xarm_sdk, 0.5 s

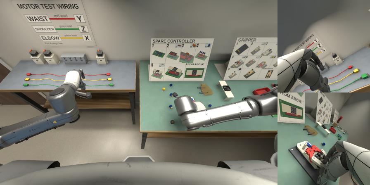R 421 -321 895, 4 -11 -99, 28 -95 11, 6, tips 17 36 122, 18 67 124, 7 48 74, -11 45 67. L 545 308 1042, 49 9 -87, -85 -16 -50, 12, tips 16 -31 122, 18 -72 123, 6 -47 80, -11 -44 71. Base. Head 0 55. Camera 126 0 1532, 57 0 -82, 0 -100 0
right.set_servo_cartesian([421.0, -321.1, 895.4, 173.5, -0.2, 16.5])
right.set_gripper_position(46)
right.move_thumb(17.2, 35.6, 122.2)
right.move_index(18.4, 66.6, 123.5)
right.move_middle(6.6, 48.1, 74.5)
right.move_ring(-10.6, 45.1, 67.1)
left.set_servo_cartesian([544.7, 308.1, 1042.0, -150.1, 0.0, -79.7])
left.set_gripper_position(100)
left.move_thumb(16.4, -30.8, 122.2)
left.move_index(18.1, -71.5, 123.3)
left.move_middle(6.4, -46.7, 80.0)
left.move_ring(-10.6, -43.5, 71.3)
base.move(0.0, 0.0, 0.0)
head.move(0.0, 55.0)

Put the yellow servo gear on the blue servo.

right.set_servo_cartesian([412.1, -325.1, 935.2, 174.0, -0.3, 16.5])
right.set_gripper_position(50)
right.move_thumb(17.2, 34.5, 122.2)
right.move_index(18.1, 66.5, 123.5)
right.move_middle(6.6, 47.7, 78.0)
right.move_ring(-10.7, 43.3, 70.7)
left.set_gripper_position(97)
left.move_thumb(16.6, -31.3, 122.2)
left.move_index(18.1, -71.3, 123.2)
left.move_middle(6.4, -46.9, 80.3)
left.move_ring(-10.6, -43.5, 71.4)
base.move(0.0, 0.1, 0.0)
head.move(0.2, 55.0)
